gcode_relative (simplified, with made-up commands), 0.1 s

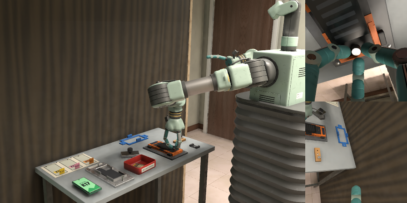R 470 -61 390, 41 85 -32, 91 -39 13, 142, tips 0 -82 147, 71 41 147, -71 41 147. L 413 275 47, -1 -1 -100, 25 -97 0, 16, tips 0 16 146, 11 -11 145, -15 -4 145. Camera -660 1285 648, 75 -61 -25, -63 -78 1

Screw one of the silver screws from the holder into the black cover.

T2 G91 G1 X1.5 Y-2.1 Z4.0 A0.0 B0.0 C2.7 S27.0
T2 M100 (index) 0.0 1.7 -0.2
T2 M100 (middle) 1.2 -0.5 -0.2
